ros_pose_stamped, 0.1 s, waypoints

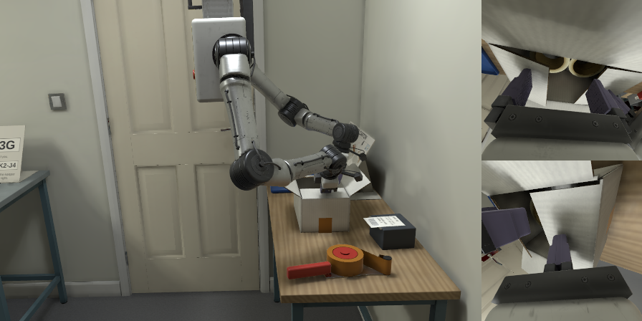R 358 -173 153, 5 56 -83, -6 -82 -56, 0. L 410 -70 168, -25 3 -97, -7 -100 -1, 94. Base. Camera -1 -1539 680, 4 96 -28, 100 -5 -4
right_pose: {position: {x: 0.3576, y: -0.1728, z: 0.1529}, orientation: {x: -0.955, y: 0.036, z: -0.013, w: 0.294}}
right_gripper: {position: 0.0000}
left_pose: {position: {x: 0.4096, y: -0.0699, z: 0.1681}, orientation: {x: -0.991, y: 0.034, z: 0.129, w: 0.009}}
left_gripper: {position: 0.0938}
base: {forward: 0.0000, left: 0.0000, turn_left: 0.000}

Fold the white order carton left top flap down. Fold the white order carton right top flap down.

right_pose: {position: {x: 0.3568, y: -0.1753, z: 0.1474}, orientation: {x: -0.956, y: 0.037, z: -0.012, w: 0.289}}
left_pose: {position: {x: 0.4075, y: -0.0879, z: 0.1513}, orientation: {x: -0.991, y: 0.032, z: 0.127, w: 0.007}}
left_gripper: {position: 0.0935}
base: {forward: 0.0003, left: 0.0001, turn_left: -0.001}
